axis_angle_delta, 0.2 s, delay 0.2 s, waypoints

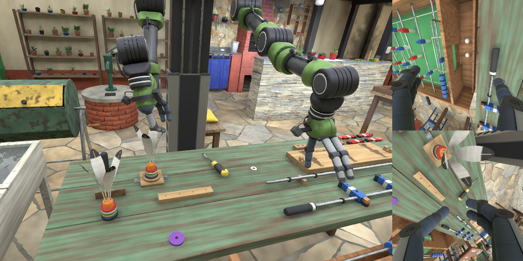R 548 -221 280, -28 46 -84, -84 31 45, 29, tips 0 -23 145, 12 23 147, -12 23 147. L 803 189 237, 41 10 -91, -91 13 -40, 126, tips 0 75 145, 12 -74 147, -12 -74 147. Base. Camera 1215 -296 571, -87 24 -42, 24 97 6

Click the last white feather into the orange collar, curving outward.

right position: 1.3 4.1 1.3; rotation: 0.99 0.01 -0.16 0.2; gripper: 2.9; thumb: 0.0 0.0 0.0; index: 0.0 0.0 0.0; middle: 0.0 0.0 0.0
left position: 0.0 0.0 0.0
base: 0.0 0.0 0.0
